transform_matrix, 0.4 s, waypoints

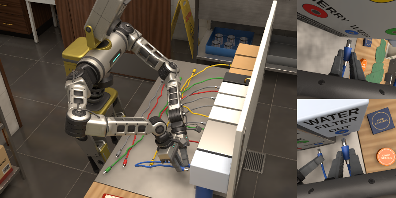R 521 -330 177, 43 0 -90, 1 -100 1, 14. L 519 -224 86, 44 -64 -64, 0 -71 71, 14. Base. Camera 812 -1283 1297, -31 72 -62, 93 36 -4
right matrix: 0.903 0.013 0.430 0.521 0.014 -1.000 0.000 -0.330 0.430 0.006 -0.903 0.177; gripper: 0.014
left matrix: 0.900 0.003 0.436 0.519 0.309 -0.708 -0.635 -0.224 0.307 0.706 -0.638 0.086; gripper: 0.014
base: 0.000 0.000 0.000

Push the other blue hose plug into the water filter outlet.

right matrix: 0.902 0.012 0.431 0.524 0.013 -1.000 0.001 -0.329 0.431 0.005 -0.902 0.177; gripper: 0.000
left matrix: 0.900 0.007 0.437 0.523 0.313 -0.707 -0.634 -0.224 0.304 0.707 -0.638 0.085; gripper: 0.000
